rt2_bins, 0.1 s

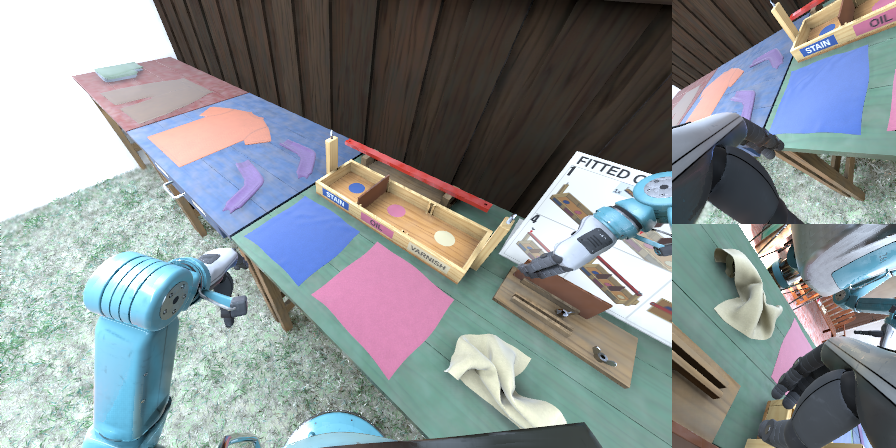R 396 -465 913, 30 17 -94, -48 88 0, 24, tips 15 27 124, 21 66 126, 4 67 126. L 376 169 939, -3 0 -100, -100 0 3, 96, tips 15 12 123, 21 -106 124, 4 -106 125. Base. Head -5 48. Camera 144 -6 1370, 67 -5 -74, -8 -100 0

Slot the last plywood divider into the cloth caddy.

0 123 111 127 128 129 137 191 128 128 128 128 128 128 128 128 128 128 128 128 128 128 128 0 128 128 128 128 128 128 128 128 128 128 128 128 128 128
